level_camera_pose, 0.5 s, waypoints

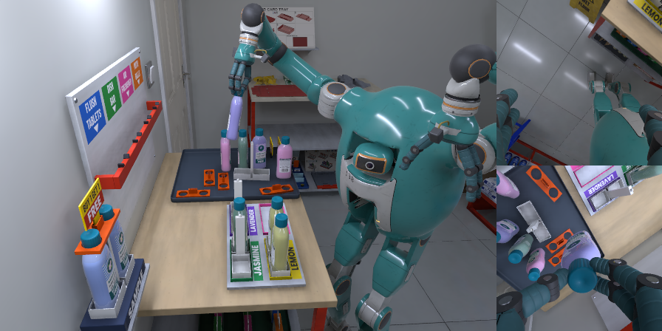R -29 309 1099, -19 96 -21, -41 -27 -87, 20, tips 0 -18 144, 12 19 146, -12 19 146. L 403 360 615, 0 100 0, -58 0 81, 126, tips 0 75 145, 12 -74 147, -12 -74 147. Base. Camera 676, 0 47 88, 100 0 0
R493577525481596479459473413020t500500500i500500500m500500500 L601590404500600500442500581126t500500500i500500500m500500500 B500500500

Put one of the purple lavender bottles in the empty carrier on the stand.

R495578477489596475457473414005t500525487i500478491m500479492
